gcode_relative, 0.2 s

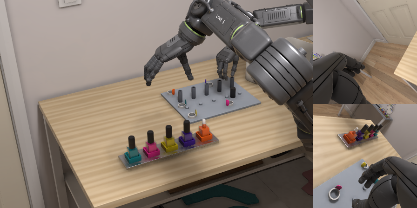R 436 -388 119, 0 1 -100, 46 89 1, 28, tips 12 19 104, 20 59 106, 5 60 105, -8 34 55, -18 32 50. L 433 216 412, 0 0 -100, -93 -38 0, 81, tips 13 10 103, 18 -89 104, 3 -90 105, -11 -90 102, -24 -88 86. Base. Camera 34 1256 993, 33 -80 -51, -93 -36 -4

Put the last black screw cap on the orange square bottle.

T1 G91 G1 X-4.2 Y-20.1 Z-12.9 A0.2 B0.2 C6.7 S28.0
T2 G91 G1 X0.1 Y-0.3 Z0.0
